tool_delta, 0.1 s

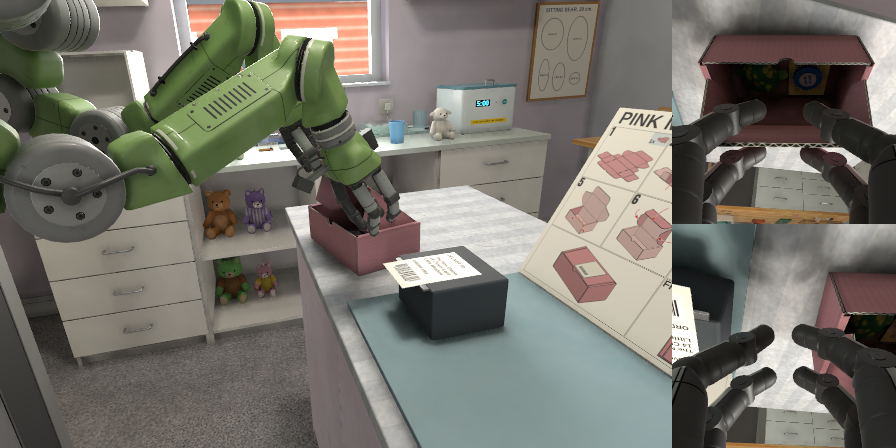R 52 231 629, 36 91 21, -51 0 86, 12, tips 19 -14 147, 18 14 146, -18 15 147, -18 -14 147. L -39 164 765, 39 90 19, -43 0 90, 26, tips 19 21 146, 18 -21 147, -18 -22 147, -18 21 147. Base. Camera 1208, -2 35 94, 100 5 0

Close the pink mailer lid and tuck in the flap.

R477477508489523475500t500500500i500500500m500500500r500500500 L503499503500500500499t500500501i500501500m500500499r500500500 B500500500
